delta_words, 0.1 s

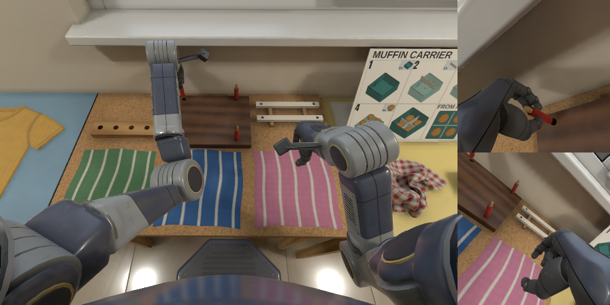R 177 468 267, 0 100 0, 1 0 100, 23, tips 15 20 125, 15 74 125, 6 44 74, -10 40 66, -21 39 60. L -171 517 574, -1 100 6, 23 6 -97, 7, tips 15 -36 123, 24 -59 125, 6 -58 124, -10 -43 56, -22 -42 51. Base. Head 0 60. Camera 622, 0 87 50, 100 0 0

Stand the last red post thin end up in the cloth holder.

R open 1t500500500i500500500m500500500r500500500l500500500 L left 1 down 12 close 7t501490497i499505498m500504498r500500500l501501501
